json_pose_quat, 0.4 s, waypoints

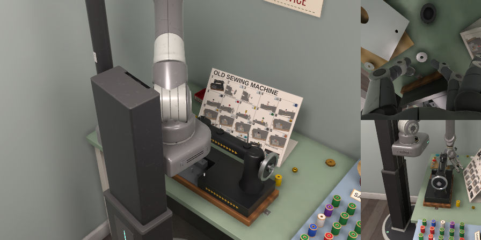R 300 285 57, 0 1 -100, 89 -46 -1, 49, tips 0 -37 176, 30 124 157, 0 35 178, -30 125 157. Base. Camera -625 -882 1321, 50 61 -62, 76 -65 -2
{"arm": {"position": [0.300, 0.285, 0.057], "rotation": [0.005, -0.853, -0.522, 0.000], "gripper": 0.049, "thumb": [0.000, -0.037, 0.176], "index": [0.030, 0.124, 0.157], "middle": [0.000, 0.035, 0.178], "ring": [-0.030, 0.125, 0.157]}, "base": [0.000, 0.000, 0.000]}

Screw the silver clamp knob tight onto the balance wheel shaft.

{"arm": {"position": [0.302, 0.283, 0.023], "rotation": [0.005, -0.853, -0.522, -0.001], "thumb": [0.000, -0.037, 0.175], "index": [0.030, 0.125, 0.157], "ring": [-0.030, 0.125, 0.156]}}
